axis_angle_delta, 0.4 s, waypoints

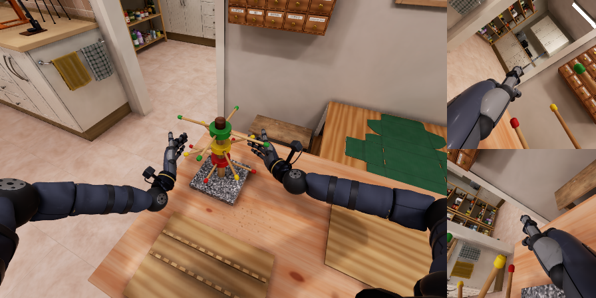R 598 -173 142, 58 81 -7, 77 -57 -29, 0, tips 56 104 75, 21 106 124, 4 107 126, -13 107 121, -32 103 103. L 631 18 139, 45 -89 10, -89 -46 1, 0, tips 56 -104 75, 21 -105 125, 4 -106 126, -12 -107 122, -32 -102 104. Base. Head -10 47. Camera 129 -13 641, 67 -12 -73, -17 -99 0

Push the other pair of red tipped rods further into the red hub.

right position: -6.8 1.5 -0.8; rotation: -0.19 -0.38 -0.91 16.3; thumb: 0.0 0.0 0.0; index: 0.0 0.0 0.0; middle: 0.0 0.0 0.0; little: 0.0 0.1 -0.1
left position: 4.0 -3.7 1.0; rotation: 0.00 -0.56 -0.83 11.5; thumb: 0.0 0.0 0.0; index: 0.0 -0.1 -0.1; middle: 0.0 0.0 0.0; ring: 0.0 0.0 0.0; little: 0.0 -0.2 0.0
